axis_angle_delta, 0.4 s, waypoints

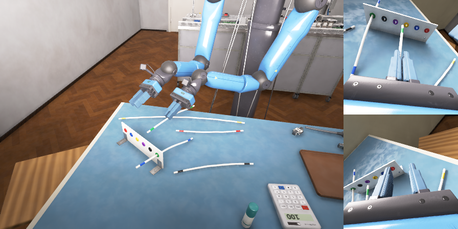R 689 -191 868, 91 -6 -41, -19 -94 -29, 36. L 625 -56 833, 88 -5 -47, -3 -100 6, 6. Camera 1132 404 1347, -60 -53 -60, -66 75 0

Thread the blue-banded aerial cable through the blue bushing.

right position: 1.2 9.0 -0.5; rotation: -0.90 -0.25 0.35 7.9
left position: 0.4 9.7 0.6; rotation: -0.86 -0.01 0.51 7.2; gripper: 0.0
